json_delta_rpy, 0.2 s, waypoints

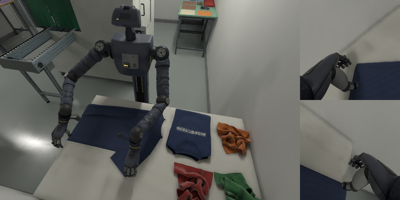R 686 -317 863, 17 -2 -98, 98 -11 17, 60, tips 15 9 125, 21 84 126, 4 84 125, -13 85 121, -28 87 109. L 758 156 863, 17 -1 -98, -98 2 -17, 60, tips 15 -9 125, 21 -84 126, 4 -84 125, -13 -85 122, -28 -87 109. Base. Camera 989 329 1767, -64 -14 -75, -20 98 -1

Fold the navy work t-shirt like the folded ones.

{"right": {"position": {"x": -0.2, "y": 0.1, "z": -0.5}, "thumb": {"thumb_x": -0.1, "thumb_y": 0.9, "thumb_z": 0.0}, "index": {"index_x": -0.1, "index_y": -0.7, "index_z": 0.0}, "middle": {"middle_x": 0.0, "middle_y": -0.8, "middle_z": 0.0}, "ring": {"ring_x": 0.1, "ring_y": -0.7, "ring_z": -0.1}, "little": {"little_x": 0.2, "little_y": -0.4, "little_z": -0.2}}, "left": {"position": {"x": -0.3, "y": 0.4, "z": -0.7}, "thumb": {"thumb_x": 0.1, "thumb_y": -0.1, "thumb_z": 0.0}, "index": {"index_x": -0.1, "index_y": 0.7, "index_z": 0.0}, "middle": {"middle_x": 0.1, "middle_y": 0.3, "middle_z": 0.0}, "ring": {"ring_x": 0.0, "ring_y": -0.3, "ring_z": -0.1}, "little": {"little_x": 0.1, "little_y": 0.0, "little_z": 0.0}}, "base": {"forward": 0.2, "left": 0.0, "turn_left": 0.0}}
